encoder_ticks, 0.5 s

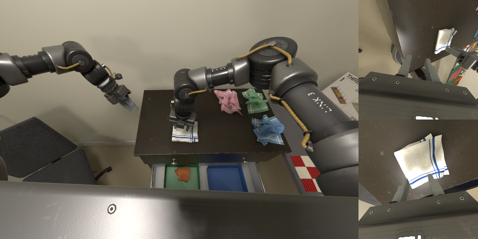R joints 88 -2 -112 93 -67 -7 15, 460 6 459, 5 3 -100, -18 -98 -4, 49. L joints 87 46 -101 93 -61 23 -55, 515 245 530, -14 -48 -87, -23 -84 50, 35. Torso joints 936. Base. Camera 120 4 1055, 54 2 -84, 4 -100 0
3048,2027,772,3110,1291,1974,2221,49,3042,2566,896,3106,1359,2306,1419,35,936,0,0,2048

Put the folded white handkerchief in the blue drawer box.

3055,1881,715,2876,1248,2117,2073,49,3055,2577,883,3106,1366,2318,1420,35,931,0,0,2048
